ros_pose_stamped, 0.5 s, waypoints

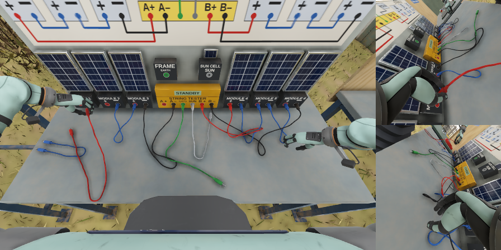R 349 -411 89, 13 -6 -99, 42 91 0, 26, tips 12 20 104, 18 58 105, 3 58 105. L 461 394 165, 16 -2 -99, -45 89 -9, 8, tips 12 -28 104, 18 -49 105, 3 -49 105. Base. Head 0 54. Camera 72 0 631, 57 0 -82, 0 -100 0
right_pose: {position: {x: 0.3487, y: -0.4105, z: 0.0891}, orientation: {x: 0.216, y: 0.974, z: -0.016, w: 0.070}}
right_gripper: {position: 0.0260}
right_thumb: {thumb_x: 0.0125, thumb_y: 0.0198, thumb_z: 0.1044}
right_index: {index_x: 0.0176, index_y: 0.0584, index_z: 0.1049}
right_middle: {middle_x: 0.0030, middle_y: 0.0584, middle_z: 0.1053}
left_pose: {position: {x: 0.4605, y: 0.3937, z: 0.1647}, orientation: {x: -0.234, y: 0.969, z: -0.028, w: 0.076}}
left_gripper: {position: 0.0084}
left_thumb: {thumb_x: 0.0123, thumb_y: -0.0282, thumb_z: 0.1040}
left_index: {index_x: 0.0184, index_y: -0.0491, index_z: 0.1049}
left_middle: {middle_x: 0.0035, middle_y: -0.0495, middle_z: 0.1051}
base: {forward: 0.0000, left: 0.0000, turn_left: 0.000}
head: {pan: -0.001, tilt: 0.944}

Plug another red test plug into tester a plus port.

right_pose: {position: {x: 0.3486, y: -0.4108, z: 0.0893}, orientation: {x: 0.216, y: 0.974, z: -0.016, w: 0.071}}
right_gripper: {position: 0.0259}
right_thumb: {thumb_x: 0.0127, thumb_y: 0.0199, thumb_z: 0.1041}
left_pose: {position: {x: 0.4760, y: 0.2042, z: 0.1434}, orientation: {x: -0.112, y: 0.989, z: -0.070, w: 0.075}}
left_gripper: {position: 0.0000}
left_thumb: {thumb_x: 0.0143, thumb_y: -0.0452, thumb_z: 0.0980}
left_index: {index_x: 0.0173, index_y: -0.0382, index_z: 0.1008}
left_middle: {middle_x: 0.0035, middle_y: -0.0425, middle_z: 0.1021}
base: {forward: 0.0001, left: 0.0000, turn_left: 0.000}
